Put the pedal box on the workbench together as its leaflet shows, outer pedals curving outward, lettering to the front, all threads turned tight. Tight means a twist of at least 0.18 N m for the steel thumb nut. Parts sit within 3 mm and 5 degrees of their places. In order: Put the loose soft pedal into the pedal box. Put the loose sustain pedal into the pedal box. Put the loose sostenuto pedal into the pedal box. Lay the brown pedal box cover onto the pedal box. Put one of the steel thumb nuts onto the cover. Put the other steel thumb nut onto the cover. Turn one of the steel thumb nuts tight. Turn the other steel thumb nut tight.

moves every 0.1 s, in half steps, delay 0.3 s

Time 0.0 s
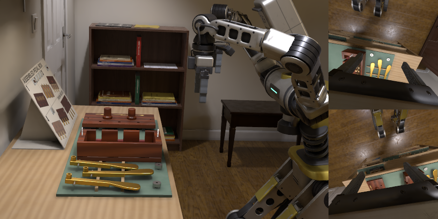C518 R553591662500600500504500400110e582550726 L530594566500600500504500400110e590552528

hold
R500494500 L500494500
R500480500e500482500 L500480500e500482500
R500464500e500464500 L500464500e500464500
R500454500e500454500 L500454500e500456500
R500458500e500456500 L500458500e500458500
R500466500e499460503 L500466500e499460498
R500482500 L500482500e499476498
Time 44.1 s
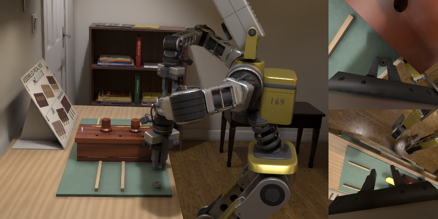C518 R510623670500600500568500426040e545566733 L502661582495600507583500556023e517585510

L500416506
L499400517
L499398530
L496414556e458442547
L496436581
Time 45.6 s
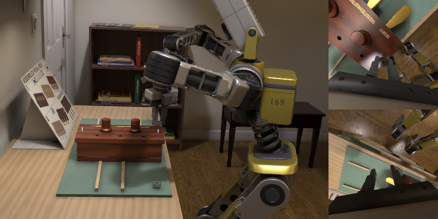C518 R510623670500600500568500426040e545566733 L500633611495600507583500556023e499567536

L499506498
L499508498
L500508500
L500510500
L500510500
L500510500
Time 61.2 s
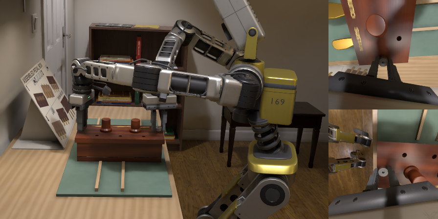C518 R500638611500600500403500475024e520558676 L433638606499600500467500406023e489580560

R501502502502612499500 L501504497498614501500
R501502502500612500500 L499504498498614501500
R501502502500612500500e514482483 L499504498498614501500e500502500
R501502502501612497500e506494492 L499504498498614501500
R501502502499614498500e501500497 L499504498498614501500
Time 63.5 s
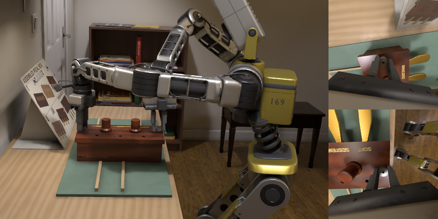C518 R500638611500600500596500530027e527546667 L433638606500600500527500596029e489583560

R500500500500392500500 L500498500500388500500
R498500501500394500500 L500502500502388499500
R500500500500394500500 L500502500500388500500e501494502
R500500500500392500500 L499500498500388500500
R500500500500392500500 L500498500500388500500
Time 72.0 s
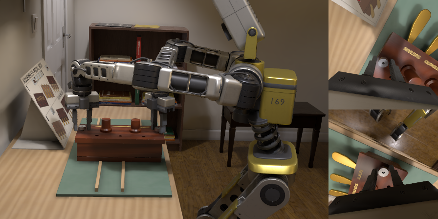C518 R500639611500600500567500425035e514577681 L433639606500600500593500537035e489579561

R500500500502614499500 L500500500500614500500
R500500500502614499500e503480495 L500500500500614500500e502502499
R500500500500612500500 L500500500501612502500
R500500500500612500500 L500500500501612502500
R500502500500614500500 L500500500500614500500
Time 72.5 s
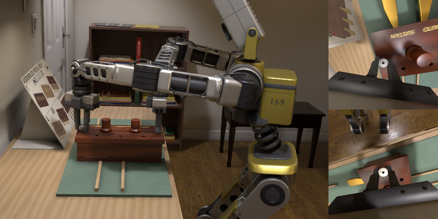C518 R500639611500600500488500401024e514575681 L433639606500600500589500455023e489580561

R500502500500614500500 L500500500500614500500e500502500
R500502500500612500500 L500500500500612500500
R500502500500612500500e506476492 L502500499500612500500
R500502500502614499500 L502500499500614500500
R500502500502614499500 L502500499500614500500
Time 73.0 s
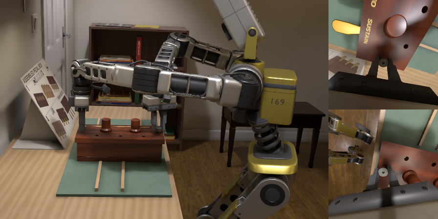C518 R500639611500600500408500460024e515571680 L433639606500600500506500400023e489581560

R500502500500612500500 L502500499500612500500e501500497
R500502500500612500500 L500500500501612502500
R500502500500614500500 L500500500501614502500
R500502500500614500500e511470488 L499500498500614500500e502500499
R500502500500612500500 L499500498498612501500
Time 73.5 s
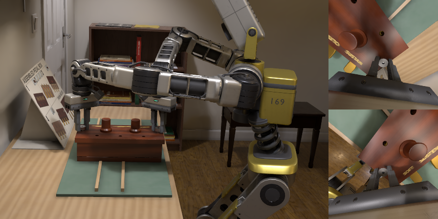C518 R500639611500600500419500559023e517565678 L433639606500600500417500445023e489582560

R500502500502612499500 L499500498498612501500
R500502500502614499500 L499500498499614503500
R500502500500614500500 L499500498501614502500e501498496
R500502500500612500500 L499500498500612500500
R500502500502612499500 L499500498500612500500
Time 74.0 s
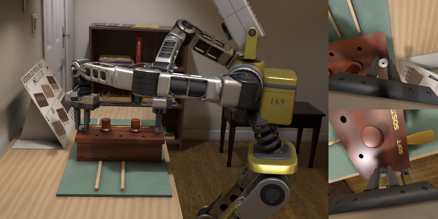C518 R500639611500600500511500599023e520558675 L433639606500600500410500544023e489583560

R500502500502612499500 L499500498500614500500
R500502500500614500500e523468472 L499500498500614500500e499498498
R500502500500606500500 L500500500501604502500
R500502500500566500500 L500500500501566502500
R500502500502524499500
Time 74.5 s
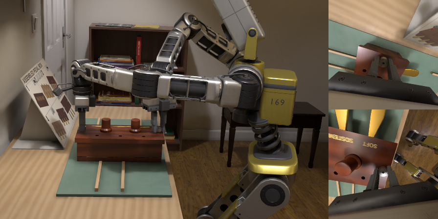C518 R500639611500600500592500540023e524551670 L433639606500600500494500600023e489584560

L500500500500504500500
hold
hold
R500502500500452500512 L500500500500454500512
R500502500500406500500 L500500500500408500500
R500500500500386500500 L500500500500388500500e500496500
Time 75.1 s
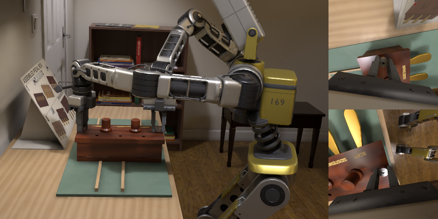C518 R500639611500600500600500500023e527547666 L433639606500600500533500594023e489584560

R500498500500386500500 L500500500500388500500
R500500500500386500500 L500498500500388500500
R498500501500388500500 L500500500500386500500e501492502
R500500500500388500500 L500500500500386500500
R500500500500388500500 L501500502500388500500
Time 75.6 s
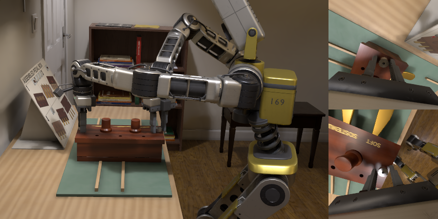C518 R500639611500600500572500569035e523552671 L433639606499600500460500592035e489583560

R500500500500388500500 L500500500502388499500
R500500500498386501500 L500500500502386499500e500494500
R500500500500386500500 L500500500500386500500
R500500500500388500500 L500500500500388500500
R499500498500388500500 L500500500502388499500
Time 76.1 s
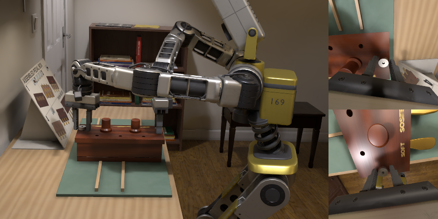C518 R500639611500600500477500597035e519560676 L433639606499600500401499512035e489583560

R500500500500388500500e494518506 L499500498500386500500e501492502
R500500500500388500500 L500500500500386500500
R500500500500386500500 L501500502500388500500
R500502500500386500500 L500502500502388499500e500496500
R500500500500388500500 L500500500502386499500
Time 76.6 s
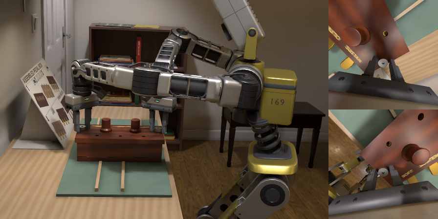C518 R500639611500600500404500529035e516567679 L433639606500600500440500420035e489582560

R500500500500388500500 L500498500500386500500
R500500500500386500500 L500500500500388500500e501496502
R500502500500388500500 L500502500500388500500
R500500500500388500500 L500500500502388499500
R500500500500386500500 L500500500502386499500e502492499
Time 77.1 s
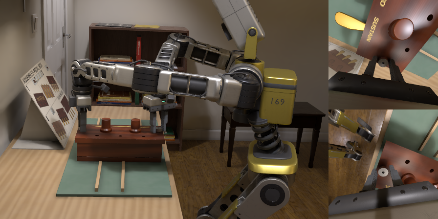C518 R500639611500600500427500431035e515572680 L433639606500600500540500408035e489581560

R500500500500386500500 L499500498500386500500
R500500500500388500500 L500498500500388500500
R500500500500396500500e499502498 L500500500500396500500
R500500500500434500500 L500500500500434500500
R500500500500482500465 L500500500500482500465
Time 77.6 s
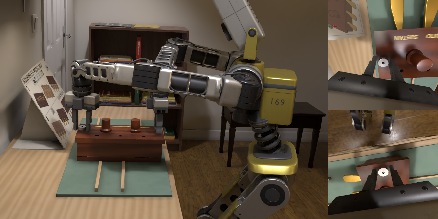C518 R500639611500600500523500403035e514577681 L433639606500600500599500489035e489579561

R500500500500542500500 L500500500500542500500e502494499
R500500500502588499500 L500500500500588500500
R500500500502610499500 L500500500500610500500
R500500500500614500500 L500500500500614500500
R500500500500612500500 L500500500500614500500e501504497
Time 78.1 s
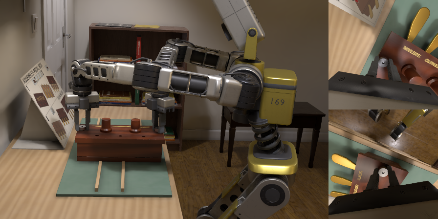C518 R500639611500600500557499418024e514577681 L433639606500600500597500525024e489578561

R500500500500612500500 L500500500500612500500
R500500500500614500500 L500500500500612500500
R500500500500614500500 L500500500500614500500e501504497
R500500500502612499500 L500500500500614500500
R500500500502612499500 L502500499500612500500
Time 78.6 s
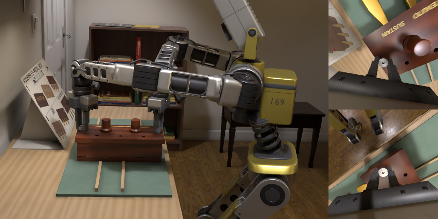C518 R500639611500600500459500409023e515573681 L433639606500600500571500430024e489580560

R500500500500612500500 L502500499500612500500e501498497
R500500500500612500500e506476494 L502500499500614500500
R500500500500614500500 L502500499498614501500
R500500500500614500500 L502500499498612501500
R500500500500612500500 L500500500500612500500
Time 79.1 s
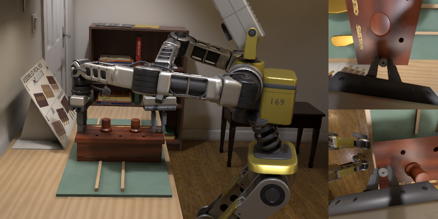C518 R500639611500600500401500490023e516569680 L433639606500600500475500403024e489581560

R500500500500612500500 L500500500500614500500
R500500500500612500500e511472488 L500500500500614500500e500498500
R500500500500612500500 L500500500500614500500
R500500500500614500500 L500500500500614500500
R500498500500614500500 L500500500500612500500
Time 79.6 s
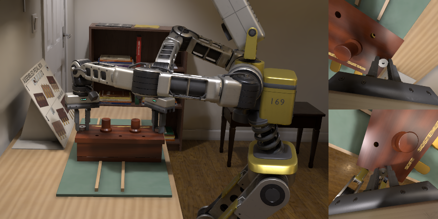C518 R500639611500600500441500581023e518563678 L433639606500600500404500473023e489583560

R500498500500612500500 L500500500500612500500e500502500
R500498500500612500500 L500500500498614501500
R500498500500612500500 L500500500498614501500
R500498500500612500500 L500500500500612500500e502498499
R500498500500614500500e523468474 L500500500500612500500
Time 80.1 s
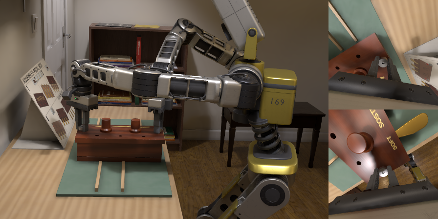C518 R500639611500600500540500592023e521556674 L433639606500600500428500570023e489583560

R500498500500606500500 L502500499500606500500
R500498500500566500500 L502500499500568500500
R500498500500524500500
hold
L500500500500500500500
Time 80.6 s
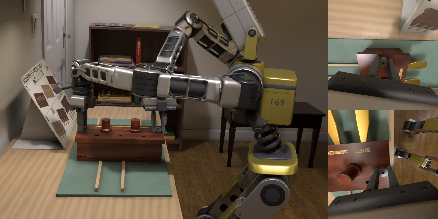C518 R500639611500600500599500513023e526548668 L433639606500600500523500597023e489583560

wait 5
R500496500
hold
hold
R500496500500454500512 L502500499500454500512
R500496500500406500500 L502500499500406500500
R500498500500388500500 L500500500500388500500e499496503
R500502500502388499500 L500500500500388500500
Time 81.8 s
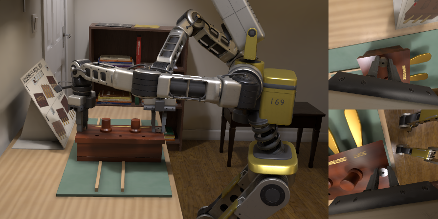C518 R500639611500600500600500502023e527547667 L433639606500600500533500594023e489584560

R500502500500388500500 L500498500500388500500
R500500500500388500500 L500500500500386500500e502496499
R501500502500386500500 L500500500500386500500
R500500500500386500500 L500500500500388500500
R502500499500388500500 L500500500502388499500e500496500
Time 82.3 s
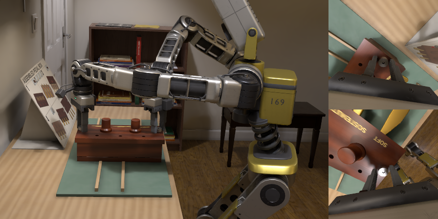C518 R500639611500600500556500583035e521555673 L433639606500600500442500582035e489583560

R500500500500388500500 L500500500502386499500
R500500500500388500500 L500500500500386500500
R500500500500388500500 L500500500500388500500e499496503
R500500500500388500500 L500500500500388500500
R500500500500386500500 L500500500500386500500
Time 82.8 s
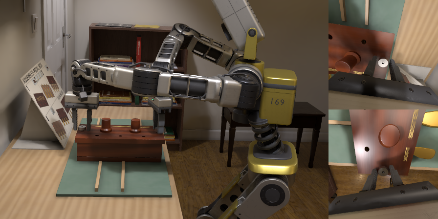C518 R500639611500600500456500590035e518562677 L433639606500600500400500490035e489582560

R500502500500386500500e495516506 L500500500502386499500e500494500
R500502500500388500500 L500500500502388499500
R500500500500388500500 L500498500500388500500
R500500500500388500500 L500500500500388500500e501494502
R500500500499386498500 L500500500500386500500
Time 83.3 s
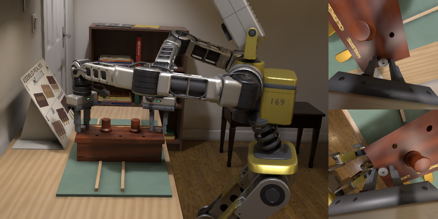C518 R500639611500600500400500506035e516568679 L433639606500600500459500409035e489582560

R500500500500386500500 L500500500502386499500
R500500500500388500500 L500500500502388499500e500494500
R500500500500388500500 L500500500500388500500
R500500500500388500500 L500500500500386500500
R500500500500386500500 L500500500500386500500e501494502
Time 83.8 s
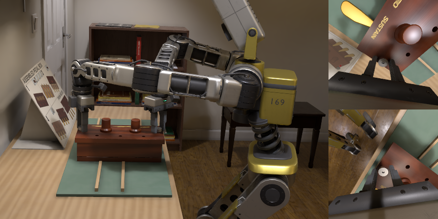C518 R500639611500600500445500417035e515573681 L433639606500600500558500419035e489581560

R502500499500386500500 L500500500500388500500
R500500500500394500500 L500498500500396500500
R500500500500434500500 L500502500500434500500
R500500500500484500495 L500500500500482500495
R500500500500540500500 L500500500500540500500e502496499
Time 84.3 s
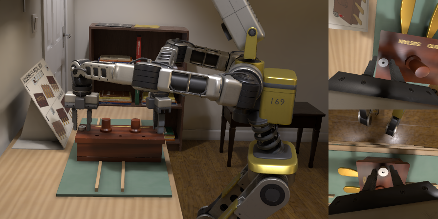C518 R500639611500600500544500410035e514577681 L433639606500600500600500509035e489579561

R500500500500584500495 L500500500500584500495
R500500500500604500495e503482497 L500500500500606500495
R500500500500608500500 L500500500500608500495
R498500501500608500495 L500500500500608500495e501500497
R500500500500608500500 L500500500500608500500
